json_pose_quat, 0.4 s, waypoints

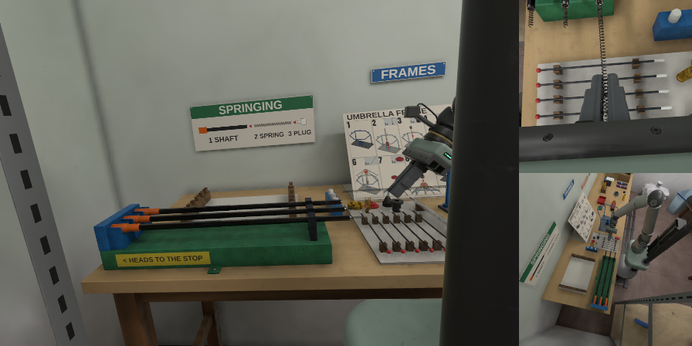R 366 59 97, -2 66 -75, 100 3 1, 4. Camera -229 264 289, 96 15 -22, 13 -99 -9
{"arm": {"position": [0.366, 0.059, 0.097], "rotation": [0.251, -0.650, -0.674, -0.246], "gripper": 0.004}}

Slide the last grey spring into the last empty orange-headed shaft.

{"arm": {"position": [0.365, 0.056, 0.075], "rotation": [0.252, -0.651, -0.673, -0.247], "gripper": 0.000}}
